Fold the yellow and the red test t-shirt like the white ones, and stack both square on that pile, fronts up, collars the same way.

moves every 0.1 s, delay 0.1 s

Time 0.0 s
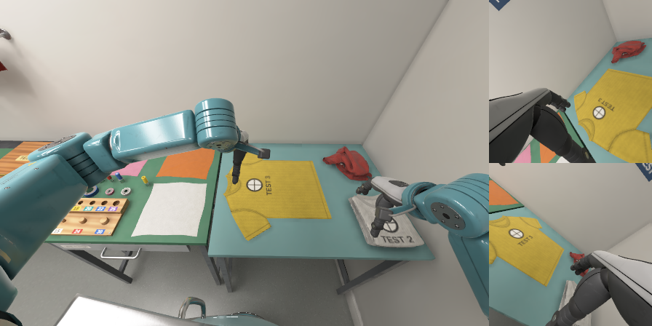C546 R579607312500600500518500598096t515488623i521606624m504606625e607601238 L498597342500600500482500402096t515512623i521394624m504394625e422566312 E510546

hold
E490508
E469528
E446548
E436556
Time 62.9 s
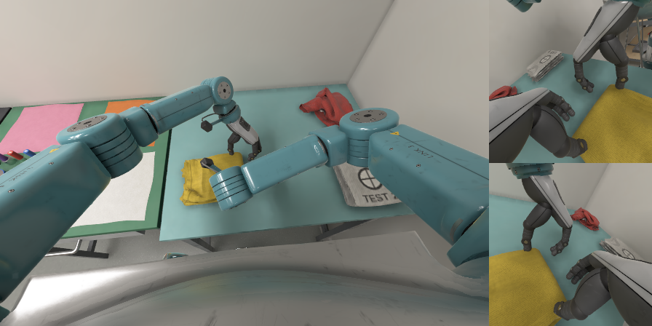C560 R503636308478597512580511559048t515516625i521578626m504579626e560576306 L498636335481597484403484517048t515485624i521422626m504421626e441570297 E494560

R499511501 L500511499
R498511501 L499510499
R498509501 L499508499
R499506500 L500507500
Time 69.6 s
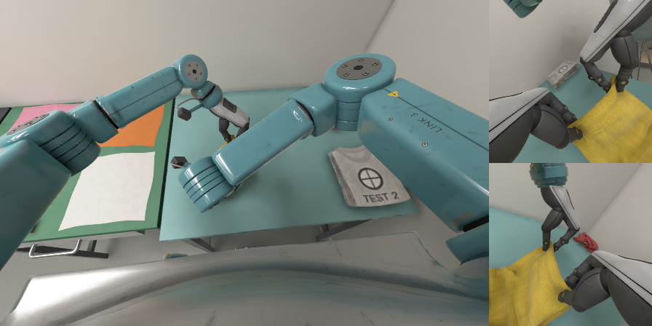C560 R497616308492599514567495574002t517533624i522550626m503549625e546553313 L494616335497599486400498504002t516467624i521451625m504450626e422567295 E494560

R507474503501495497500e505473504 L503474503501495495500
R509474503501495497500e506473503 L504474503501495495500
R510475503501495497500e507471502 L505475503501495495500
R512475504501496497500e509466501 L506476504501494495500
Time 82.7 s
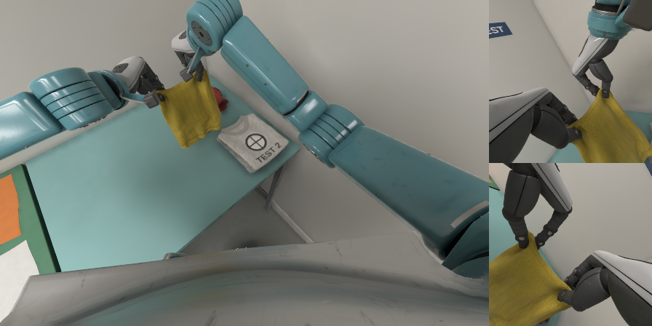C560 R467582365501596528427482566002t518533624i522550626m505549626e541573305 L447582346517589542520538410001t514467624i521451625m504450626e381561267 E494560

R476500495500496501500 L478499492500496500500 B499496482
R477500495501496500500 L479500492500496500500 B499496483
R479499495501496500500 L481501492500497500500 B499497483
R480500495500497500500 L482500492500497500500 B500497484
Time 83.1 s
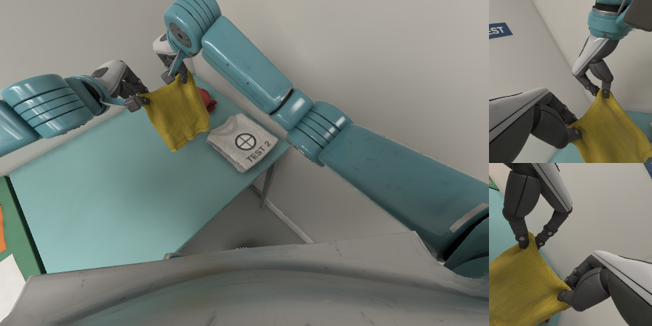C560 R459582363499596528424481562002t518533624i522550626m505549626e535571304 L439582344515589543525538411001t514467624i521451625m504450626e377558262 E494560

R481500495500497500500 L483499492500497500500 B500497485
R482500495500497500500 L484500493500497500500 B499497486
R484500495500497500500 L486500493500497500500 B499497486
R485499495500497500500 L487500493500497500500 B500497488
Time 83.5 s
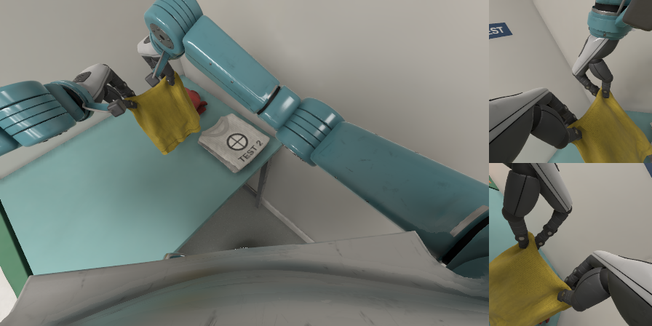C560 R450582360498596528421481558002t518533624i522550626m505549626e529568303 L431582340513589543529539412001t514467624i521451625m504450626e373556255 E494560

R487500496 L488500494 B500498489
R488500497500498500500 L489500495500498500500 B500498490
R489500496500498500500 L490499494500498500500 B499498491
R491500497500498500500 L492499495500498500500 B499498492
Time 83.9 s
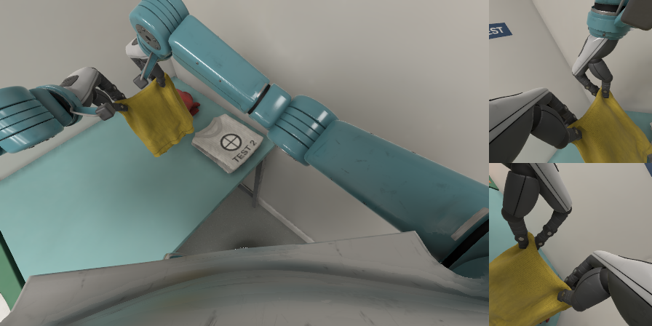C560 R444582358497596528419482556002t518533624i522550626m505549626e525566301 L427582338511589544532539413001t514467624i521451625m504450626e371555250 E494560

R493500498 L493500496 B500499493
R493500498501499500500 L494500497500499500500 B500499495
R494500498 L495500498 B500499496
R497500498500499500500 L497500498500499500500
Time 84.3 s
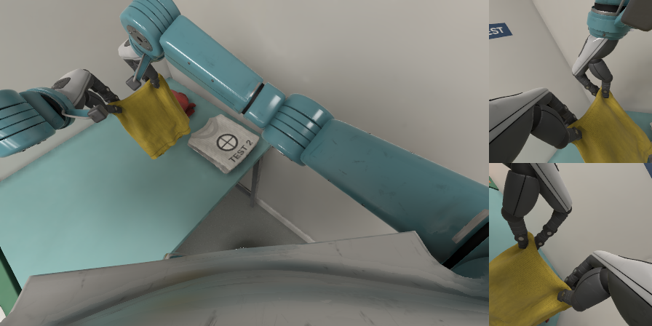C560 R441582357497596528418481554002t518533624i522550626m505549626e523564300 L424582336510589544533539414001t514467624i521451625m504450626e370553248 E494560

R499500500 L498500499 B500500498
hold
R499500500
L500500499
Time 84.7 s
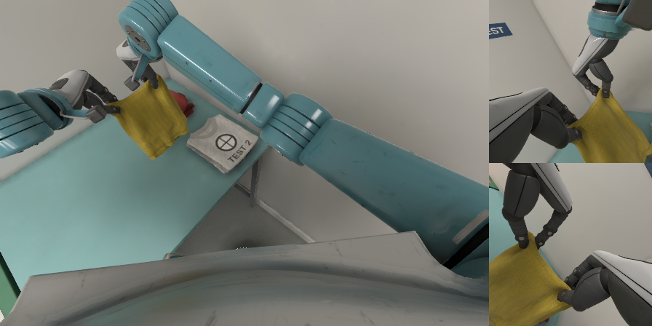C560 R440582357497596528418482554002t518533624i522550626m505549626e523564300 L423582336510589544534539414001t514467624i521451625m504450626e370553247 E494560

hold
hold
L500500500
hold
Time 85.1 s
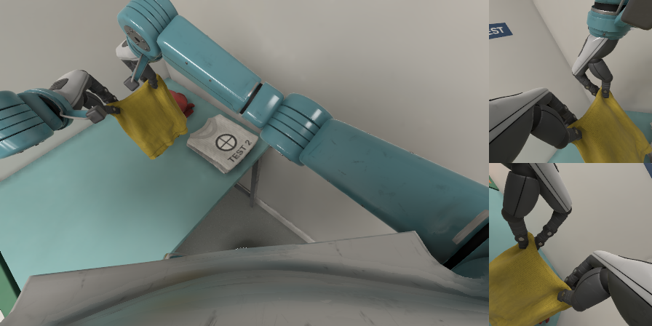C560 R440582357497596528418481554002t518533624i522550626m505549626e522564300 L423582336510589544534539414001t514467624i521451625m504450626e369553247 E494560

hold
hold
hold
hold
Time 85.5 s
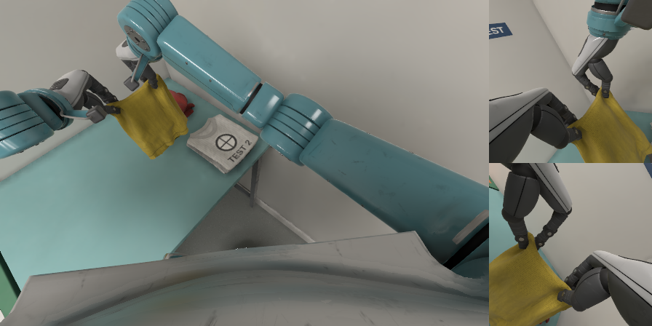C560 R440582357496596528418481554002t518533624i522551626m505549626e522564300 L423582336510589544534539414001t514467624i521451625m504450626e369553247 E494560

hold
hold
hold
hold
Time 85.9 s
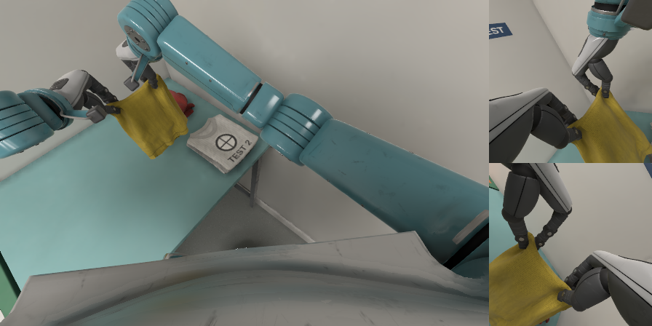C560 R440582357496596528418481554002t518533624i522551626m505549626e522564300 L423582336510589544534539414001t514467624i521451625m504450626e369553247 E494560

hold
hold
hold
R502500503 L502500503
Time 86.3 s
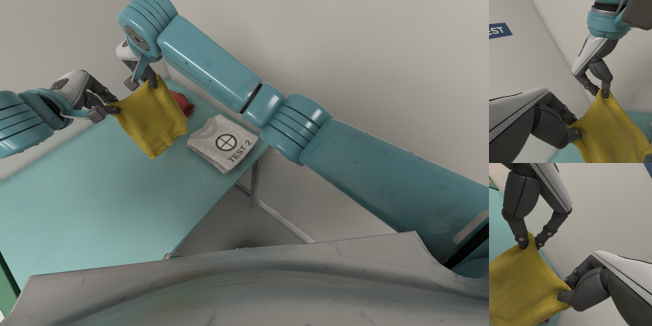C560 R440582357496596528418481554002t518533624i522551626m505549626e522564300 L423582336510589544534539414001t514467624i521451625m504450626e369553247 E494560

R504500507501500501500e506498505 L504500507501500501500
R507500512501500502500e512496508 L506500511501500502500
R509501515502500502500e514495510 L509500514502499502500
R511501518502500503500e515495510 L511500517502499502500
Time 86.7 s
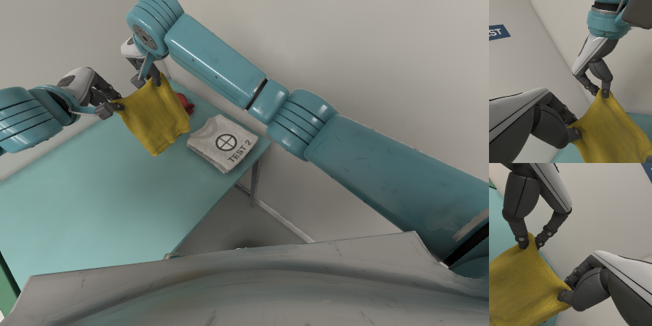C560 R442582360495596529418479554002t518533624i522551626m505549626e525563302 L425582340508589545534540415001t514467624i521451625m504450626e371555250 E494560

R512501520502499503500e516495510 L511500519502499502500
R512501521502499503500e515493510 L511499520502499503500
R512502520502500502500e514493508 L512500520502500503500
R512501520502500502500e513492507 L512500519502500502500
